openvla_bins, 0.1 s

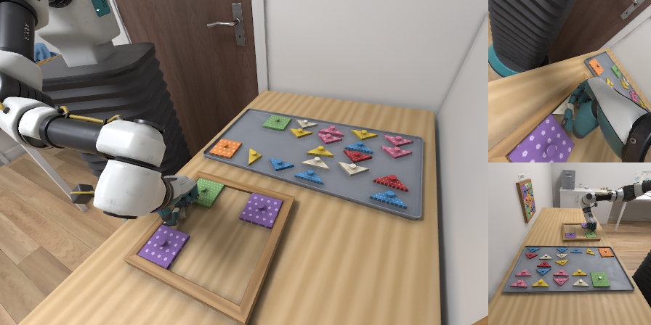R -148 116 534, 11 75 65, 6 -66 75, 3, tips 18 33 106, 18 58 107, 6 43 70, -10 41 62, -22 40 56. Base. Camera 440, -11 -75 -65

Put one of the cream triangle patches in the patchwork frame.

127 128 129 128 128 128 6 128 128 128 128 128 128 128 128 128 128 128 128 128 128 128 128 128 128
